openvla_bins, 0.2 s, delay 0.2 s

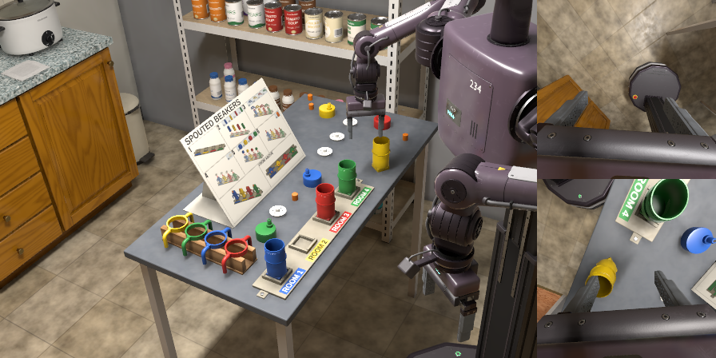R 295 -139 1939, 8 82 57, -100 7 4, 80. L 321 238 1151, 8 81 58, -30 -53 79, 110. Base. Camera 1183, -8 -81 -58

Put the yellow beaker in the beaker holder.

138 128 136 129 130 129 185 128 128 128 128 128 128 255 128 128 128
